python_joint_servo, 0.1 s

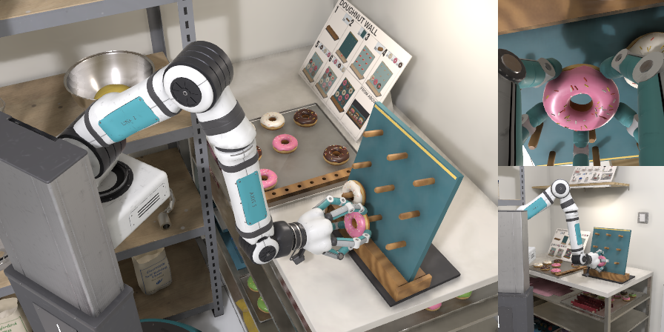R joints 79 44 126 -50 -70 -19, 342 -498 134, 83 -50 -24, 41 27 87, 69, tips 0 -42 146, 40 -13 147, 25 35 147, -25 34 146, -40 -13 146. Torso joints 734. Base. Camera -563 -835 1146, 62 43 -66, 54 -84 -3
arm.servo_j([1.375, 0.772, 2.207, -0.867, -1.225, -0.338])
arm.gripper.move(0.069)
arm.move_thumb(0.000, -0.042, 0.146)
arm.move_index(0.040, -0.013, 0.147)
arm.move_middle(0.025, 0.035, 0.147)
arm.move_ring(-0.025, 0.034, 0.146)
arm.move_little(-0.040, -0.013, 0.146)
torso.move(0.734)
base.move(0.000, 0.000, 0.000)

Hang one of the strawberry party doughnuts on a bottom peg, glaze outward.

arm.servo_j([1.365, 0.778, 2.194, -0.857, -1.224, -0.340])
arm.gripper.move(0.055)
arm.move_thumb(0.000, -0.040, 0.147)
arm.move_index(0.037, -0.012, 0.146)
arm.move_middle(0.024, 0.033, 0.147)
arm.move_ring(-0.023, 0.033, 0.147)
arm.move_little(-0.038, -0.013, 0.147)
